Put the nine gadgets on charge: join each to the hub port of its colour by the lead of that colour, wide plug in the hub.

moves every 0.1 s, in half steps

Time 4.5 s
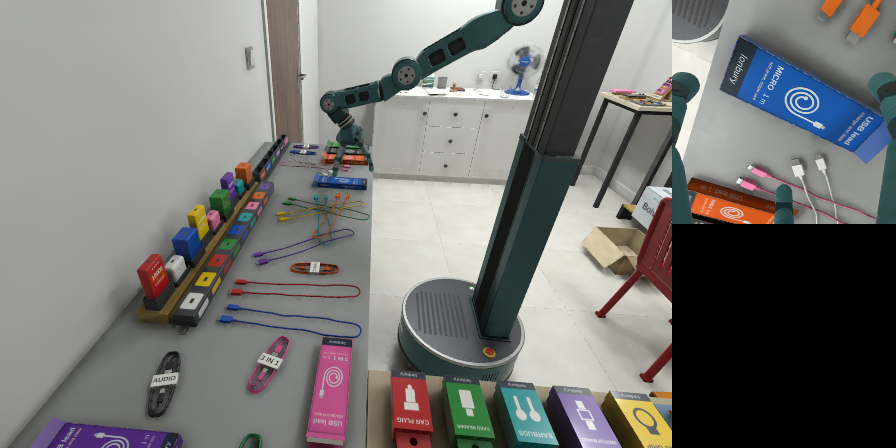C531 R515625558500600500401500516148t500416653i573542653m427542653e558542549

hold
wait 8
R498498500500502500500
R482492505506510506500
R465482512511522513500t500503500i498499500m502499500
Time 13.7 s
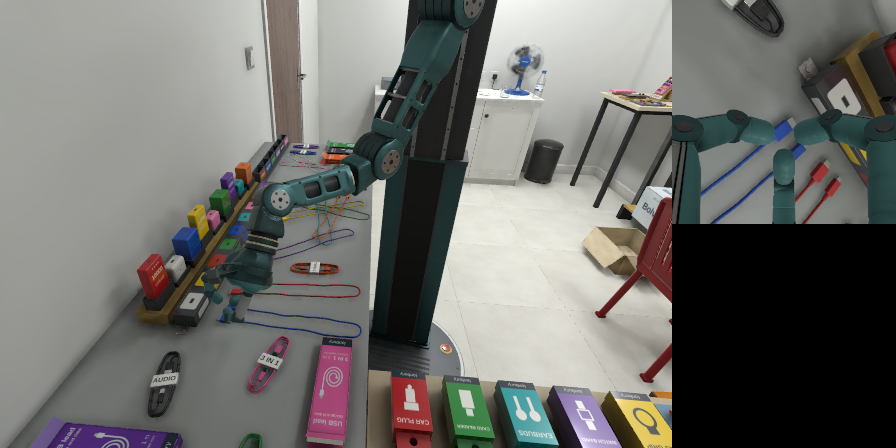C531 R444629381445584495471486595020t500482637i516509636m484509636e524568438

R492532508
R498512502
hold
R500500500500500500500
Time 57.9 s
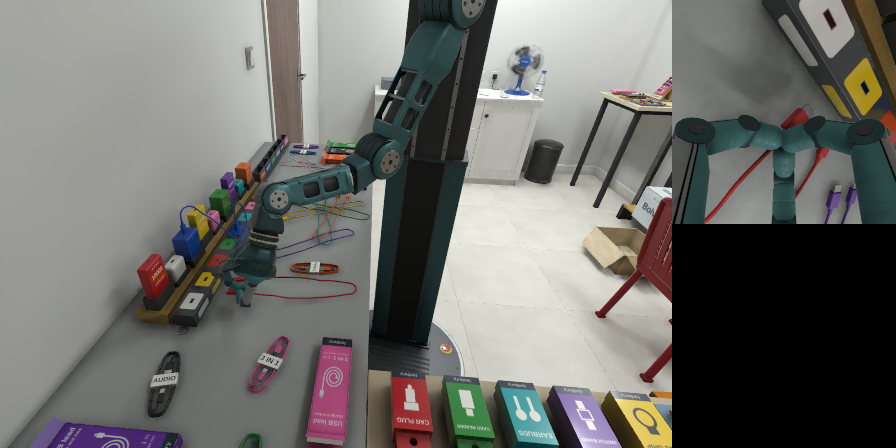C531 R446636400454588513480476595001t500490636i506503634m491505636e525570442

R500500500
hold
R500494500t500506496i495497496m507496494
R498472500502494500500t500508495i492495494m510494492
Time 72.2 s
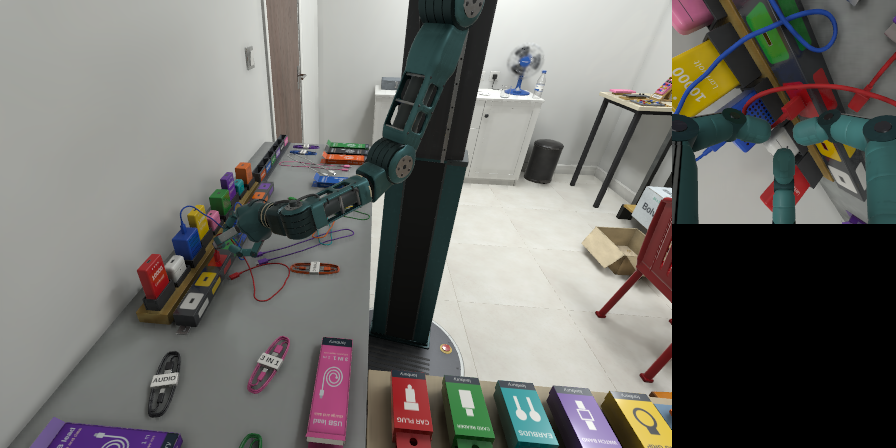C531 R434621427424565508524540412021t500479637i515509636m485509636e534574444

R528478496
hold
R500500500
hold
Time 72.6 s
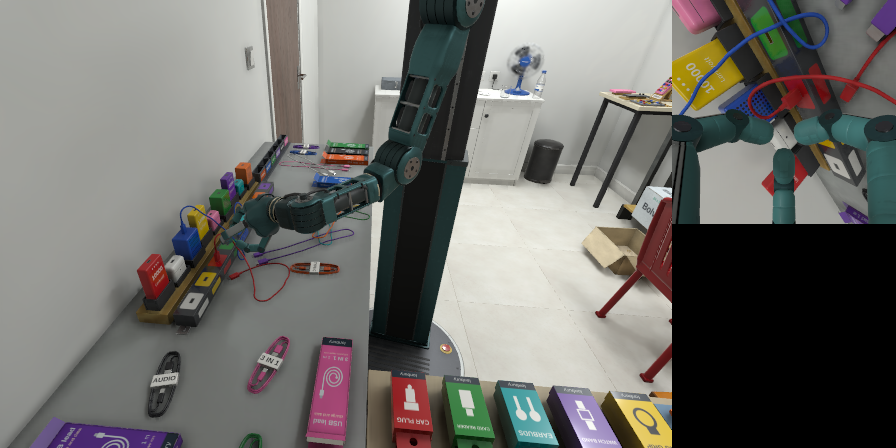C531 R438618426424565508524540412020t500481637i516509636m485509636e537575445

hold
hold
hold
hold
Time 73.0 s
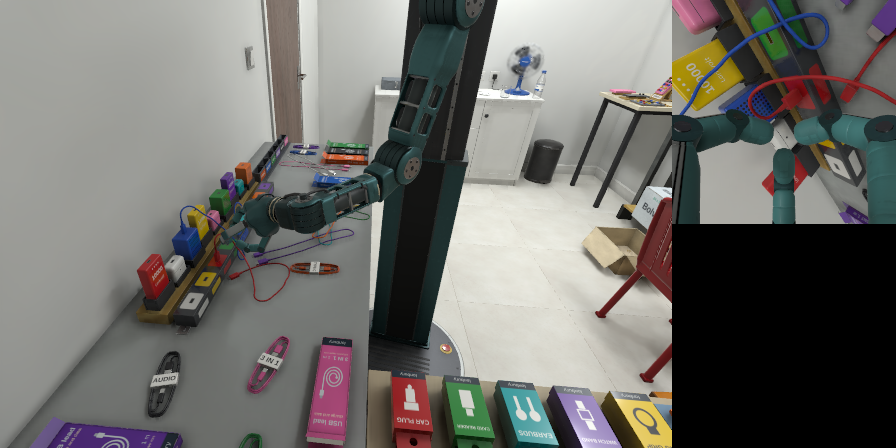C531 R438618426424565508524540412020t500481637i516509636m485509636e537575445

R498502498
hold
hold
hold
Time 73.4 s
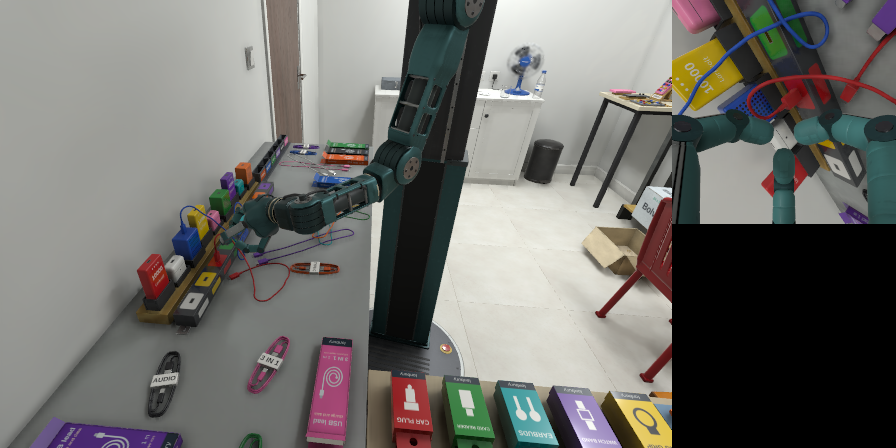C531 R438619426424565508524540412020t500481637i516509636m485509636e537575445

R500502502484508501500
R500506502468520500500
R502510504450532499500
R502510502440538497500
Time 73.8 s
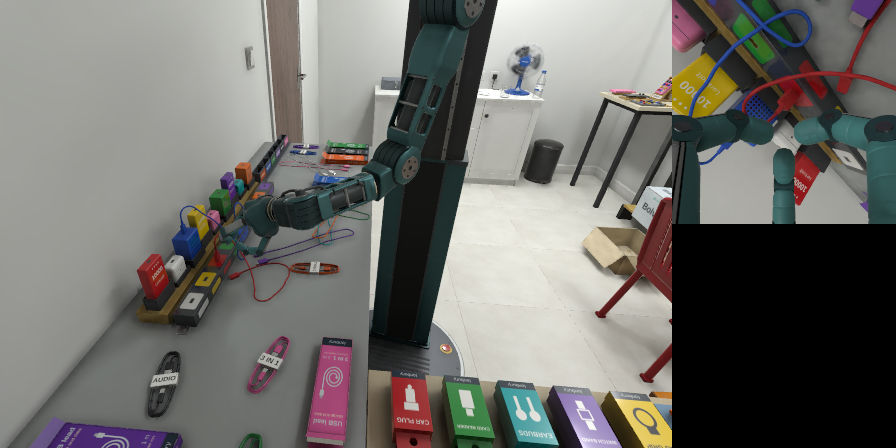C531 R438620426425566505513521403020t500482637i516509636m485509636e536575445

R502512504434544496500
R502512504436548496500
R502514504438550494500
R502514502437550492500
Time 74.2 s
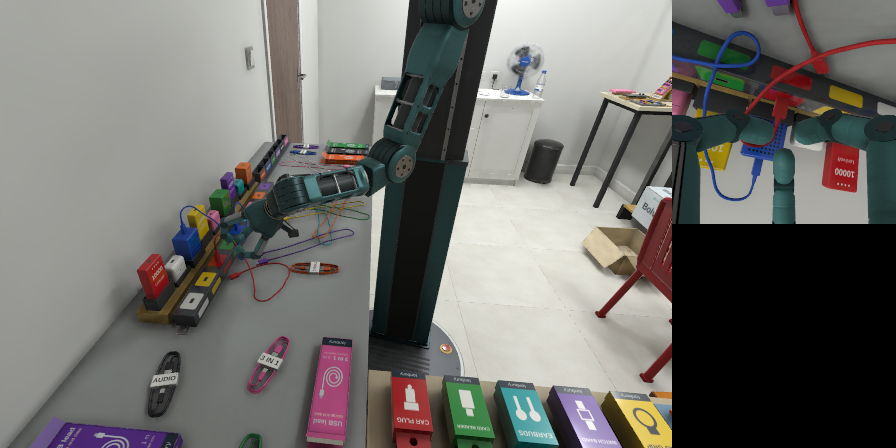C531 R438622427427568498480476405020t500482637i516509636m485509636e533574446

R502512502437550490500
R504512502439550487500
R502512502441552483500
R502514502443552481500
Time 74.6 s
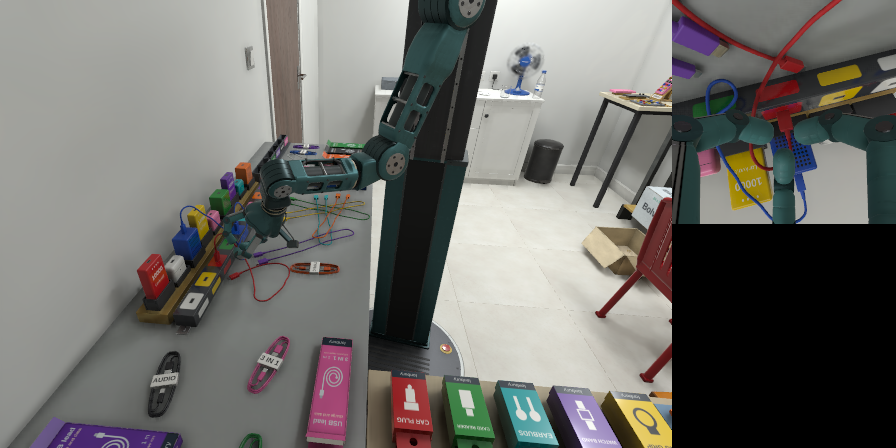C531 R439625427431572494446444437020t500482637i516509636m485509636e529573448

R500514500445552479500
R500514498445554479500
R496514498445554477500
R496516498444554475500
